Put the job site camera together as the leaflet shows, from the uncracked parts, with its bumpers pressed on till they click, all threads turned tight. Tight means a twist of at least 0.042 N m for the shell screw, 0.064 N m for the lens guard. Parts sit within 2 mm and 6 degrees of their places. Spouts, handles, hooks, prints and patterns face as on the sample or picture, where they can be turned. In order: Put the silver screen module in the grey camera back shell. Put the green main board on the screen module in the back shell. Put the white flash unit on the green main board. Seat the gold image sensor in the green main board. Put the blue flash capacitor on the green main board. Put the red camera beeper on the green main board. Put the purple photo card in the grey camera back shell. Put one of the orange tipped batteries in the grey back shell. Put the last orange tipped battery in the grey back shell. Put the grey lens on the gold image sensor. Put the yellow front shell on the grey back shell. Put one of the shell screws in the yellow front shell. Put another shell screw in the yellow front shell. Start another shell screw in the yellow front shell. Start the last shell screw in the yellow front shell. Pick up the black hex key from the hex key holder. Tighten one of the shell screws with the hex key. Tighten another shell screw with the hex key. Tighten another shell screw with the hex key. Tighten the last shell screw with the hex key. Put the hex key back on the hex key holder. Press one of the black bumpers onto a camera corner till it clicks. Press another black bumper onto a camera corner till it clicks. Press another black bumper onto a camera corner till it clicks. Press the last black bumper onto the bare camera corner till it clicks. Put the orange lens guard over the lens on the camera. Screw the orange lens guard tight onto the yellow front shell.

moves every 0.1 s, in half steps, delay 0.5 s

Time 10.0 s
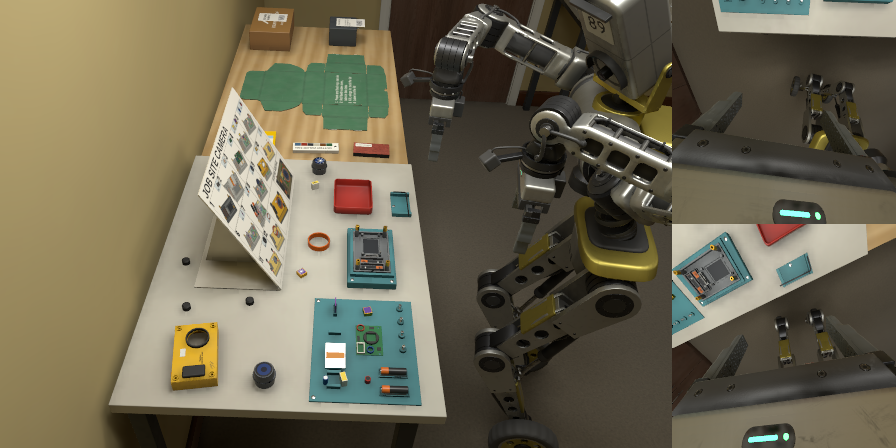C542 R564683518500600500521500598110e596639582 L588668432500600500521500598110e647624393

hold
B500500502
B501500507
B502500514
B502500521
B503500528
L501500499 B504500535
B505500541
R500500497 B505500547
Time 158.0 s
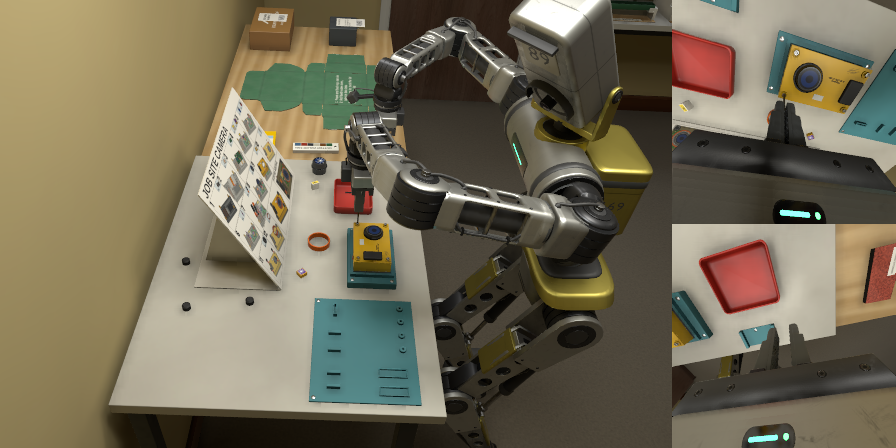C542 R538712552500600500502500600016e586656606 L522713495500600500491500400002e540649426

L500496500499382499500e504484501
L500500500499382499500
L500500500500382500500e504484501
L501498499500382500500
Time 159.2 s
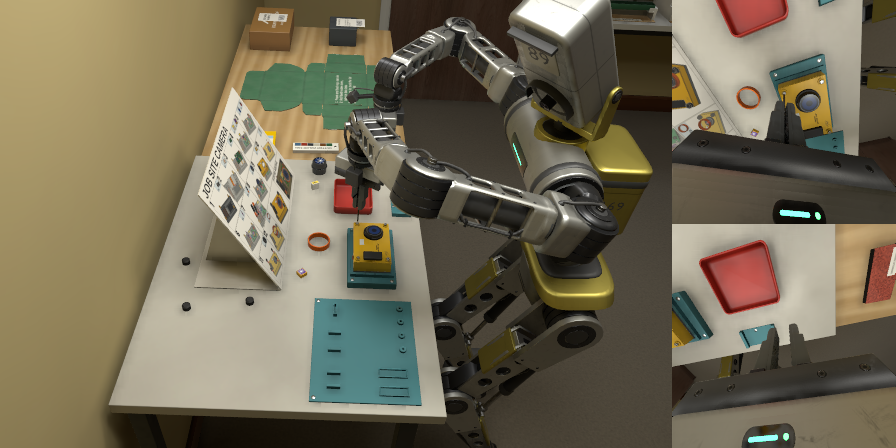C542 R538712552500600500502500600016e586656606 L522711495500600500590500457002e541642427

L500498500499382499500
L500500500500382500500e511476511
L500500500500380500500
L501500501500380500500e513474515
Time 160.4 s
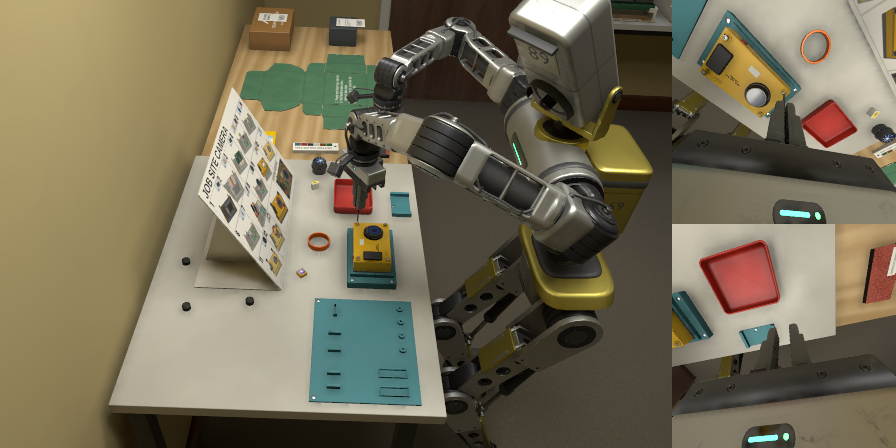C542 R538712552500600500502500600016e586656606 L522712496500600500438500579002e548627435

L501500499500500500500
hold
hold
hold
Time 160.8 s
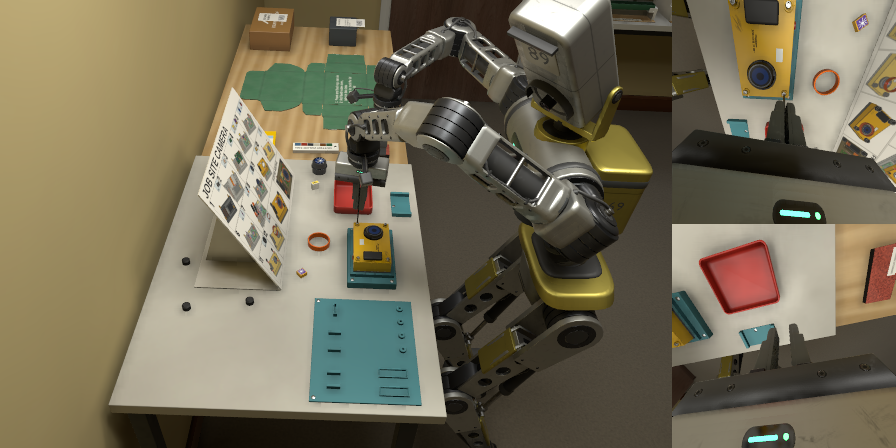C542 R538712552500600500502500600016e586656606 L522712496500600500401500516002e551623439

L500500500501500501500
L500506500e491510492
L500512500500502500500e487518490
L500512500500506500500
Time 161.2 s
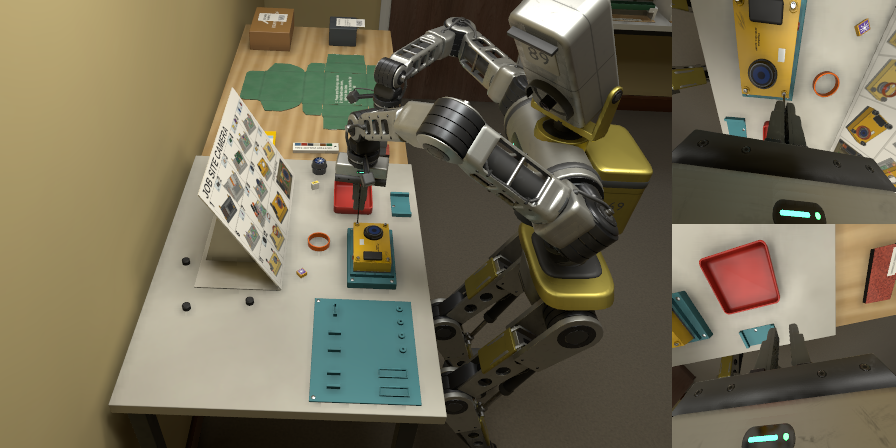C542 R538712552500600500502500600016e586656606 L522712495500600500401500514002e551623439

L499506501500510500500
hold
hold
L500506500500550500500
L500506500500600500500e484524482
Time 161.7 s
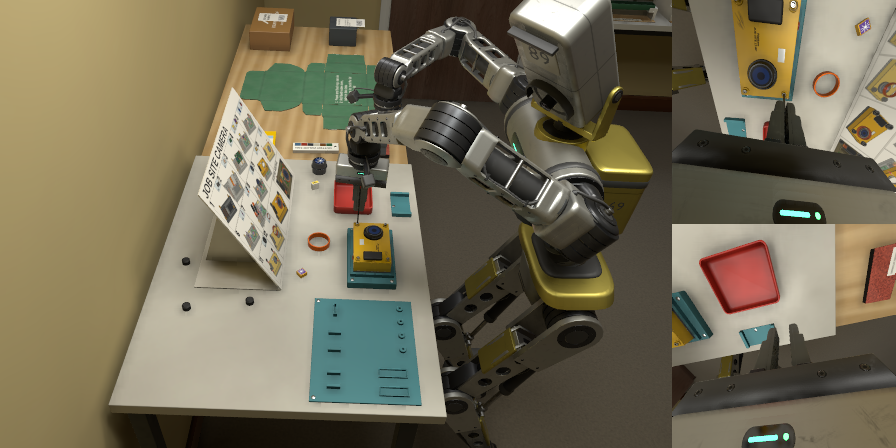C542 R538711552500600500502500600016e586656606 L522713495500600500401500515002e549625437

L500506500500618500500
L500506500500618500500e483528480
L500506500501618499500
L500506500501618499500e486528483
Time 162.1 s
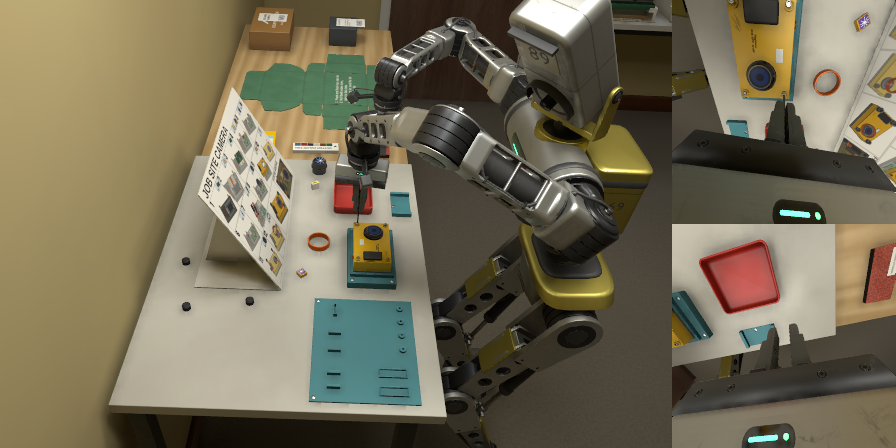C542 R538712552500600500502500600016e586656606 L522713496500600500402500519002e549626437

L500506500500618500500
L500506500500618500500e490526487
L499506499501620499500
L500506500501620499500e491524489
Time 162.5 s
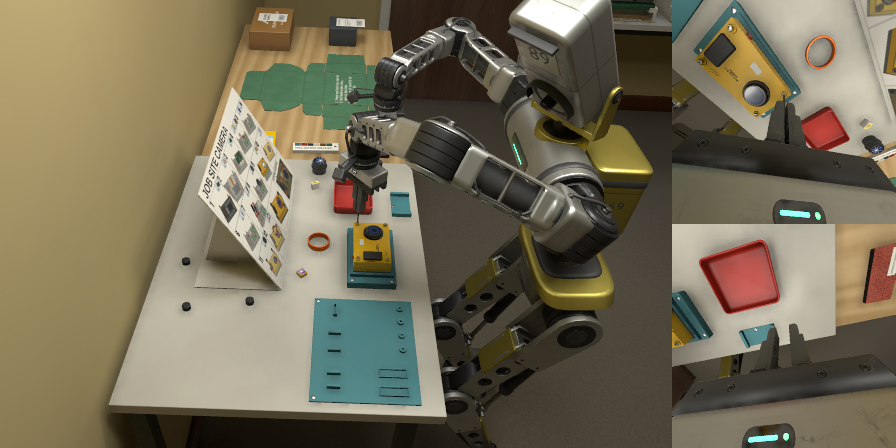C542 R538711552500600500502500600016e586656606 L522713496500600499437500577002e546631433

L500506500500618500500
L500506500500618500500e493522493
L500506500500618500500
L500506500500620500500e494520494
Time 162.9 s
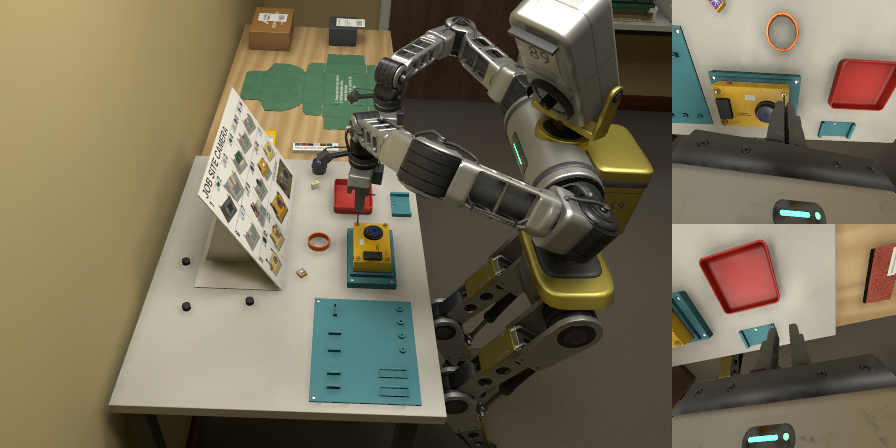C542 R538712552500600500502500600016e586656606 L522713495500600500530500596002e543636430

L500506500500620500500
L500506500500618500500e496518496
L500506500500618500500
L500506500500618500500e496518496
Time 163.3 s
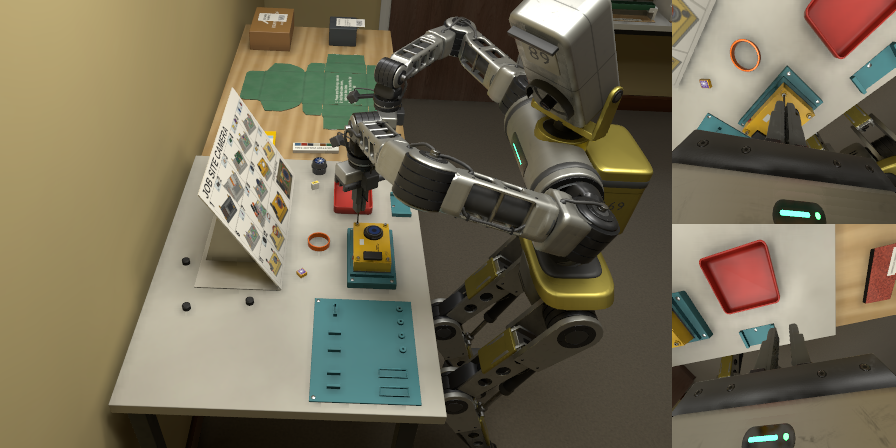C542 R538711552500600500502500600016e586656606 L522713495500600500588500548002e541641428

L500506500500620500500
L500506500500620500500e497514497
L500506500500618500500
L500506500500618500500
